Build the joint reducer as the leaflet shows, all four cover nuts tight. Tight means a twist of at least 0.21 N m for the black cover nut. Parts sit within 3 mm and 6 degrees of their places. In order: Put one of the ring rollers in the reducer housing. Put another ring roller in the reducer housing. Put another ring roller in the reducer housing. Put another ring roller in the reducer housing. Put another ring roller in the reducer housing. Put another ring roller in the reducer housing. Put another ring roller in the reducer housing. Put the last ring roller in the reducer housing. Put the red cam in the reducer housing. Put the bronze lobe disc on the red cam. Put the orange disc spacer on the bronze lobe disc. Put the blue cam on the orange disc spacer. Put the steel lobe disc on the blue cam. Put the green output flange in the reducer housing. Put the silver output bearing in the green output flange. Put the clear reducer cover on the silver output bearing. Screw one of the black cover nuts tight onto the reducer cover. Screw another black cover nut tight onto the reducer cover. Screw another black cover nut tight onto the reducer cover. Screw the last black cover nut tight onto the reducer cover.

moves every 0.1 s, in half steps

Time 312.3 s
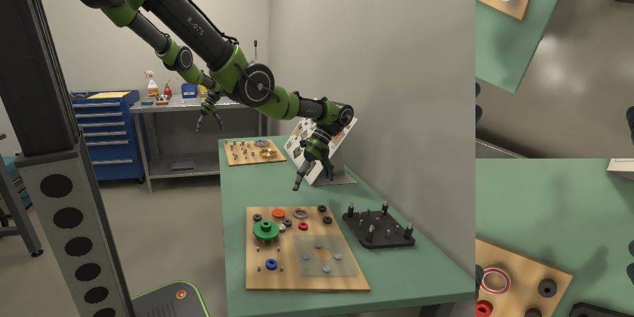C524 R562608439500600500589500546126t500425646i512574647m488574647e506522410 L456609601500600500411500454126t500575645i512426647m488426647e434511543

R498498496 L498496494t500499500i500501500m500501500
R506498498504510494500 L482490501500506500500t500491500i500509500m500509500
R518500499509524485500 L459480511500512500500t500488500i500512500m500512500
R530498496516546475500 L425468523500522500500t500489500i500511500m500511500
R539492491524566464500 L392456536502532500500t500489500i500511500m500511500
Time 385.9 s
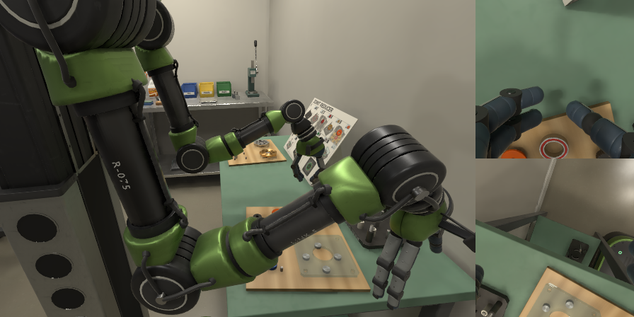C524 R571587327517598500416515448126t500425646i512574647m488574647e473580323 L555607446499600502591502459020t500519646i512482646m488482646e460579437

L401506637500486500500
L401506637500486500500
L401504637500488500500
L399504639500488500500
L399506639500488500500
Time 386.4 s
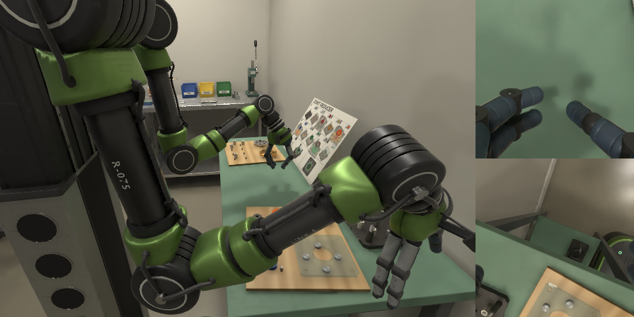C524 R571587327517598500416515448126t500425646i512574647m488574647e473580323 L535608475499600501595501467020t500519646i512482646m488482646e450580437

L399506639500488500500
L399506639500488500500
L401506639500486500500
L401506639500486500500
L401504639502486500500
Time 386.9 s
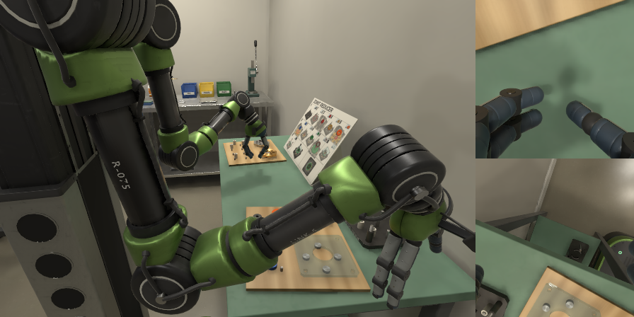C524 R571587327517598500416515448126t500425646i512574647m488574647e473580323 L515609504501600500597499476020t500519646i512482646m488482646e450580442

L399504639502488502500
L401504635500488502500
L416504616500490502500
L436502589500492500500
L461500551
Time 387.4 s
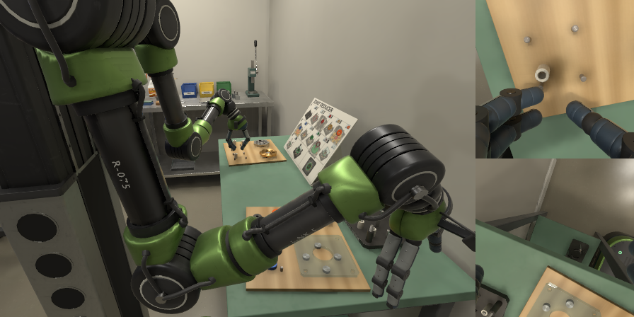C524 R571587327517598500416515448126t500425646i512574647m488574647e473580323 L496610530501600499599499484020t500519646i512482646m488482646e451578455

L482498523
hold
L498498500
hold
hold
hold
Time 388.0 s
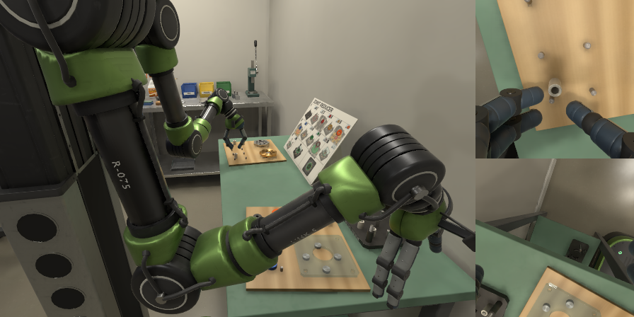C524 R571587327517598500416515448126t500425646i512574647m488574647e473580323 L494610534500600500599500485020t500519646i512482646m488482646e451577457

hold
L500500496
hold
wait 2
L500502500
L502508502
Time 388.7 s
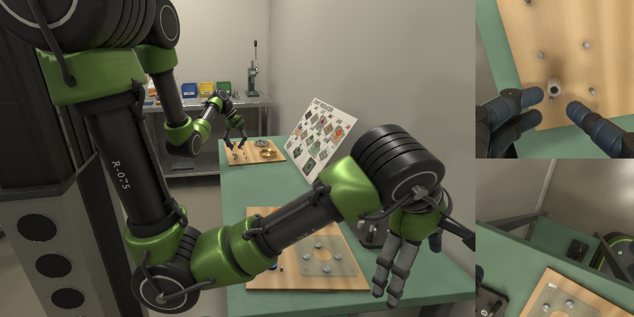C524 R571587327517598500416515448126t500425646i512574647m488574647e473580323 L494611533500600500599500485020t500519646i512482646m488482646e451577457

L502520502
L500532502
L498542500
L498544498502498500500
L498534498
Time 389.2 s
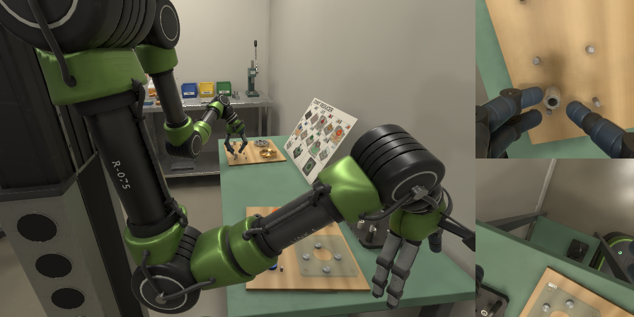C524 R571587327517598500416515448126t500425646i512574647m488574647e473580323 L495617534500600500599500485020t500519646i512482646m488482646e451578456

L498522498
L498510498500500500500
hold
hold
hold
Lt500496500i500504500m500504500
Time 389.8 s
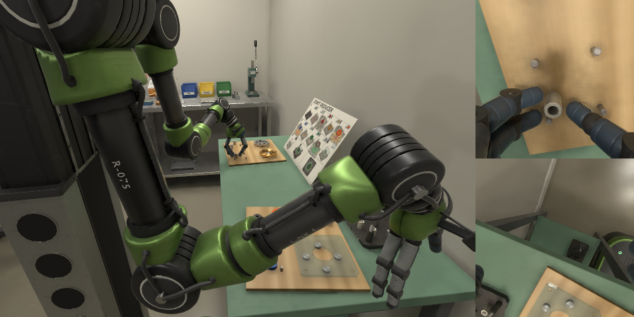C524 R571587327517598500416515448126t500425646i512574647m488574647e473580323 L495621534500600500599500486020t500519646i512482646m488482646e451578455

Lt500495500
Lt500495500i500505500m500505500
Lt500495500i500505500m500505500
Lt500495500i500505500m500505500
Lt500497500i500505500m500505500
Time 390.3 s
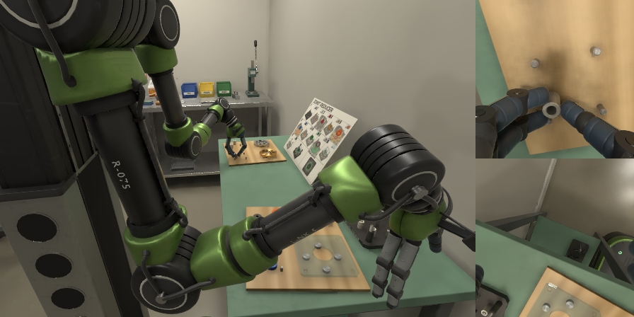C524 R571587327517598500416515448126t500425646i512574647m488574647e473580323 L495621534500600500599500486008t500513646i512487647m488488647e451578455

Lt500498499i500501499m500501499
L500494498t500495497i500503498m500502498
L500488498t500492497i500505498m500504498
L504474496t500493497
L509462487i500506498
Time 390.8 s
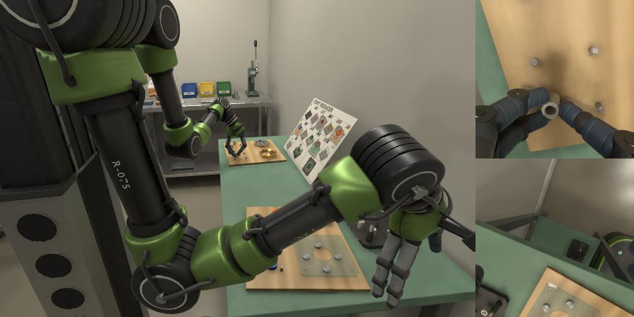C524 R571587327517598500416515448126t500425646i512574647m488574647e473580323 L495619534500600500599500486006t500511645i512487647m488488646e451578455

L526460468500502500500t500495498
L546466445500504500500
L572476417500506500500
L593482395500508502500
L604486382500510502500
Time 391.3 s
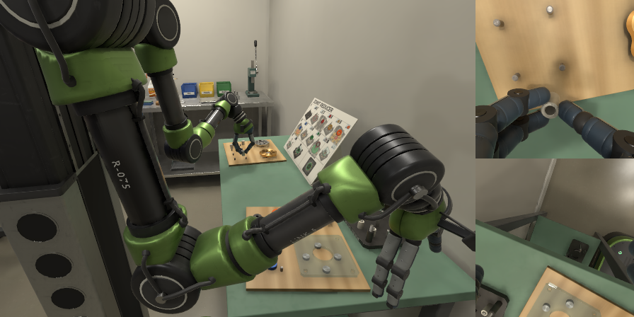C524 R571587327517598500416515448126t500425646i512574647m488574647e473580323 L506613522499600501599501483006t500511645i512487647m488488646e452579450

L610486376500510500500
L610486376500508500500
L610486374500508500500
L610488376500510500500
L610488376500510498500
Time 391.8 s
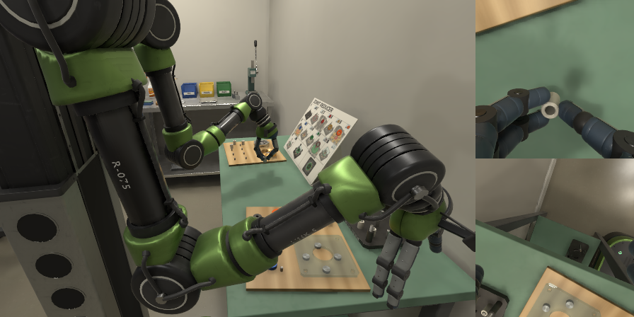C524 R571587327517598500416515448126t500425646i512574647m488574647e473580323 L530610496498600501597503476006t500511645i512487647m488488646e454580443

L612488376500510498500
L612486376500508500500
L612486376498508500500
L610486376498508500500
L610486376498510500500
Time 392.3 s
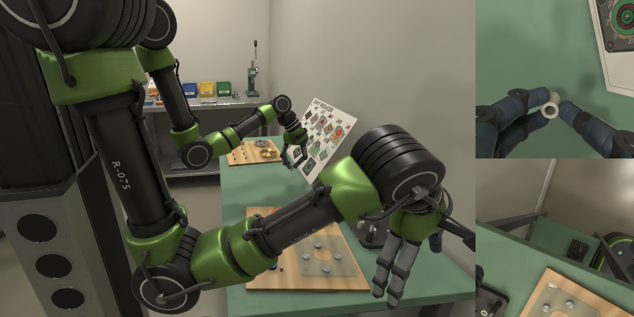C524 R571587327517598500416515448126t500425646i512574647m488574647e473580323 L553608470497600502595503470006t500511645i512487647m488488646e463578442

L610486376500510498500
L610486376500510500500
L610486376500510500500
L612486376500508500500
L612486376500508498500
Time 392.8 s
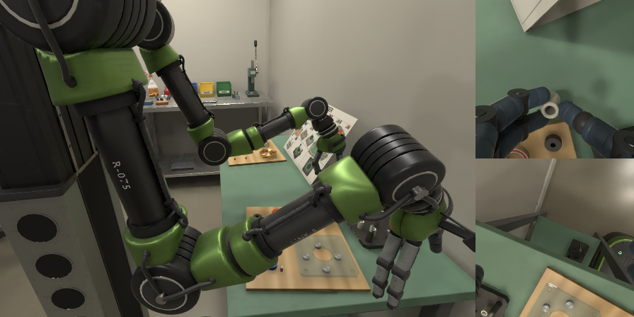C524 R571587327517598500416515448126t500425646i512574647m488574647e473580323 L577605444496600502593505463006t500511645i512487647m488488646e481573438

L610486378500508498500
L608486378498510500500
L606490382498510500500
L601496389498508500500
L582508408500506498500
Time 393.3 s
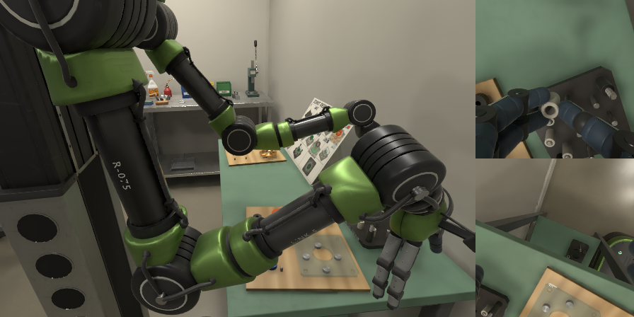C524 R571587327517598500416515448126t500425646i512574647m488574647e473580323 L600604418495600502590505457006t500511645i512487647m488488646e502561430

L559520432500506498500
L533534462
L515540483
L504532496
L500518502
